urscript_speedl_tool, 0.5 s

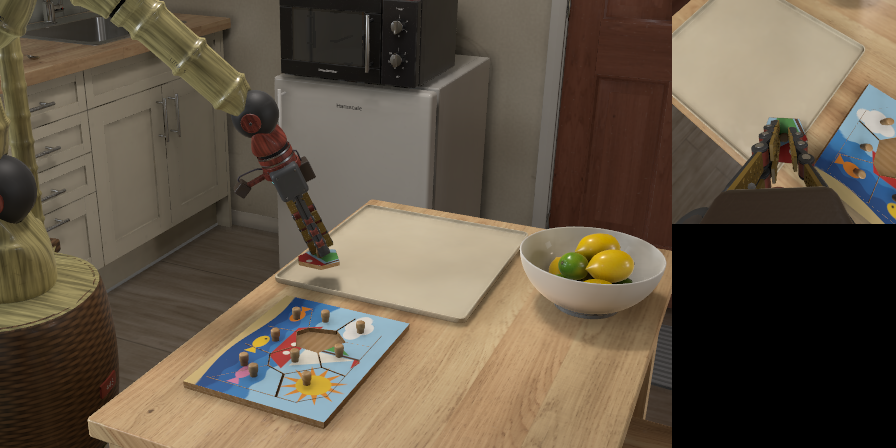R -30 655 1498, 39 91 10, 23 0 -97, 13. Base. Camera 743, 0 38 92, 100 0 0

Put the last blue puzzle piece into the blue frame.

speedl(in_tool([-0.029, 0.156, -0.011, -0.26, -0.01, 0.64]), a=5)
rq_move(254)
set_base([0.000, 0.000, 0.000])
